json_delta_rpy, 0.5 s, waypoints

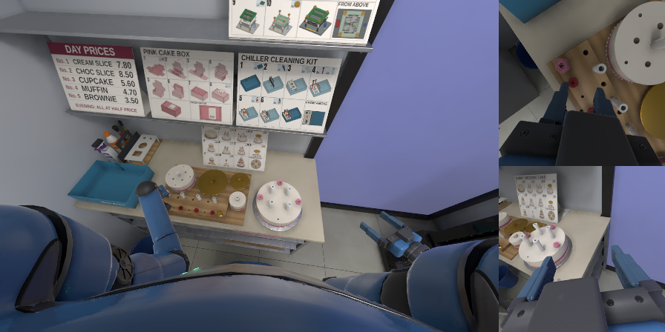R 331 -464 292, 81 42 -40, 46 -89 0, 94. L 437 489 127, 25 24 -94, 70 -71 0, 43. Base. Camera 102 5 940, 58 4 -82, 7 -100 0

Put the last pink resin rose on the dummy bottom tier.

{"right": {"position": {"x": 0.1, "y": -0.1, "z": -0.1}}, "left": {"position": {"x": -5.5, "y": 58.8, "z": -39.6}, "rotation": {"roll": 0.3, "pitch": 0.0, "yaw": 6.1}}, "base": {"forward": 0.2, "left": 0.0, "turn_left": 0.0}}
